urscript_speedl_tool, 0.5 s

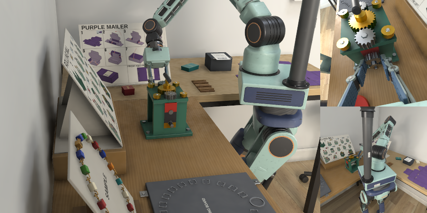R 17 525 1307, 14 71 -69, -98 -1 -20, 38. Base. Camera 633, 1 41 91, 100 -3 0

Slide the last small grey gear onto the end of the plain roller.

speedl(in_tool([-0.001, 0.001, 0.001, 0.00, 0.00, 0.00]), a=5)
rq_move(165)
set_base([0.000, 0.000, 0.000])
